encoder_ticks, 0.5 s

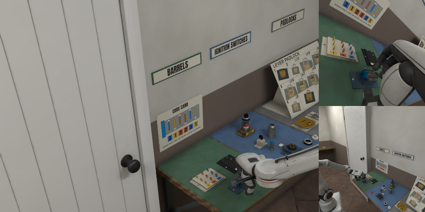R joints -38 -15 141 -88 54 94, 500 140 44, 29 -11 -95, 90 -31 31, 33, tips 22 29 160, 22 104 162, 9 62 106, -14 57 94, -30 55 85. Torso joints 338. Base. Camera -526 939 1144, 79 -36 -49, -45 -89 -8
1613,1880,3649,1049,2662,3118,33,22,29,160,22,104,162,9,62,106,-14,57,94,-30,55,85,338,0,0,2048

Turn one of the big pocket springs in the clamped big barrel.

1624,1874,3638,1065,2651,3091,31,23,32,157,22,102,159,9,62,106,-14,57,93,-30,56,84,338,0,0,2048
